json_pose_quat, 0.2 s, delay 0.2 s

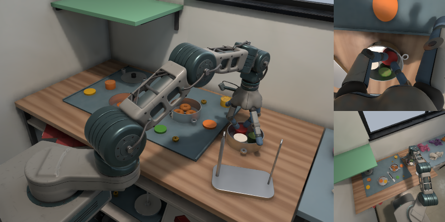R 647 -290 53, 0 0 -100, 75 -66 0, 16, tips 0 -18 156, 124 0 138, 0 17 155, -124 0 138. Base. Camera -223 -524 667, 70 46 -55, 56 -83 2
{"arm": {"position": [0.647, -0.290, 0.053], "rotation": [0.000, -0.911, -0.413, -0.002], "gripper": 0.016, "thumb": [0.000, -0.018, 0.156], "index": [0.124, 0.000, 0.138], "middle": [0.000, 0.017, 0.155], "ring": [-0.124, 0.000, 0.138]}, "base": [0.000, 0.000, 0.000]}

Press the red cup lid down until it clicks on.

{"arm": {"position": [0.647, -0.290, 0.051], "rotation": [0.002, -0.911, -0.413, 0.000], "gripper": 0.004, "thumb": [0.000, -0.012, 0.153], "index": [0.119, 0.000, 0.142], "middle": [0.000, 0.007, 0.151], "ring": [-0.119, 0.000, 0.142]}}
